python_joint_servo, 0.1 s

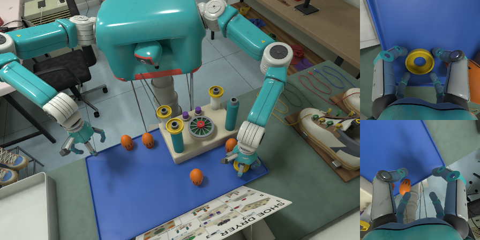R joints 103 62 -102 101 -73 70 24, 477 -250 963, 0 0 -100, -88 -47 -1, 66, tips 0 -40 123, 40 0 123, 0 40 123, -39 0 123. L joints 71 50 -78 72 -93 76 -78, 551 298 822, -1 0 -100, -42 -91 0, 69, tips 0 41 123, 41 0 123, 0 -41 123, -41 0 123. Torso joints 427. Base. Camera 917 101 1631, -61 -2 -80, 8 99 -9
right.servo_j([1.799, 1.085, -1.787, 1.755, -1.266, 1.224, 0.424])
right.gripper.move(0.066)
right.move_thumb(0.000, -0.040, 0.123)
right.move_index(0.040, 0.000, 0.123)
right.move_middle(0.000, 0.040, 0.123)
right.move_ring(-0.039, 0.000, 0.123)
left.servo_j([1.243, 0.865, -1.353, 1.255, -1.618, 1.319, -1.363])
left.gripper.move(0.069)
left.move_thumb(0.000, 0.041, 0.123)
left.move_index(0.041, 0.000, 0.123)
left.move_middle(0.000, -0.041, 0.123)
left.move_ring(-0.041, 0.000, 0.123)
torso.move(0.427)
base.move(0.000, 0.000, 0.000)

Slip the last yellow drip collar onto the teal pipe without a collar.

right.gripper.move(0.067)
left.servo_j([1.237, 0.858, -1.356, 1.247, -1.624, 1.310, -1.365])
left.gripper.move(0.060)
left.move_thumb(0.000, 0.036, 0.123)
left.move_index(0.036, 0.000, 0.123)
left.move_middle(0.000, -0.036, 0.123)
left.move_ring(-0.036, 0.000, 0.123)
